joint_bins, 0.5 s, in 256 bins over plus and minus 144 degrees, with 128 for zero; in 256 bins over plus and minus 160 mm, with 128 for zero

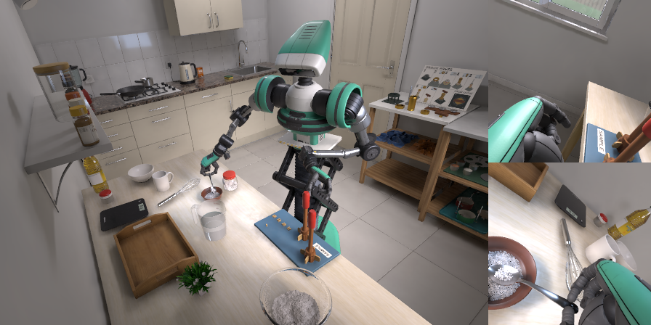R joints -6 55 -13 125 9 -83 67, 403 -353 79, -2 -13 -99, 84 -54 5, 1, tips 18 34 106, 19 56 108, 7 44 68, -10 41 60, -22 40 55. L joints -30 14 -33 138 -72 -97 147, 296 239 141, 79 22 -57, 27 -96 -1, 38, tips 15 -10 124, 15 -83 125, 6 -43 74, -10 -40 66, -21 -39 60. Torso joints 291. Base. Camera 1156 683 855, -61 -62 -49, -67 73 -8

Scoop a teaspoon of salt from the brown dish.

130 127 124 127 124 127 128 1 128 128 128 128 128 128 128 128 128 128 128 127 128 128 128 128 128 128 128 128 128 128 100 128 128 128 128 128 128 128 128 128 128 128 128 128 128 128 128 128 128 128
